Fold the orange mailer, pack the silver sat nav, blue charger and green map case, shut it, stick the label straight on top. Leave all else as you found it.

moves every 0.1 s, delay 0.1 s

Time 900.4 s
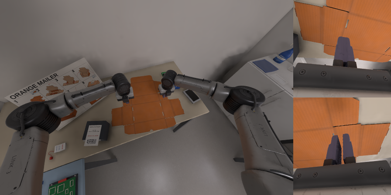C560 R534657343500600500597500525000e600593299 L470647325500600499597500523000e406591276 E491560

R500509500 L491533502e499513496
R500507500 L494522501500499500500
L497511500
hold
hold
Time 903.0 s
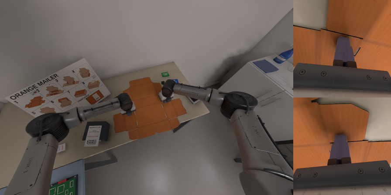C560 R536672341499600500593501536000e601599297 L471671316500600500594500535000e406603272 E491560

hold
L501506495500499500500
R503505495
R503501495 L501502494
R504495493 L501496493
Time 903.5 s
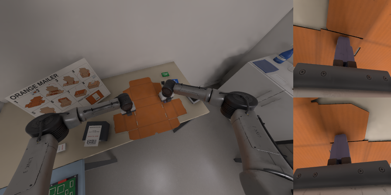C560 R537671340500600500593500536000e601599297 L471671316500600500593500536000e406603272 E491560

R507488488 L501489489500501500500
R511482484501501500500 L500483485
R518486476500502500500 L498485475500502500500
R523492466500502500500 L498491465e484494492
R526495461499502500500 L498494459499502500500
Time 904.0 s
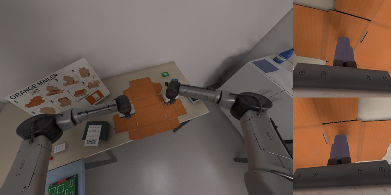C560 R544665330500600500594500534000e613596292 L471665305500600500594500534000e400600269 E491560

R526495461500502500500 L499495459500503500500
R526495462500503500500 L498496459500503500500
R526498462e530492477 L498497460499502500500
R525503465499502500500 L497502462499502500500
R522507470499502500500 L497508468500502500500
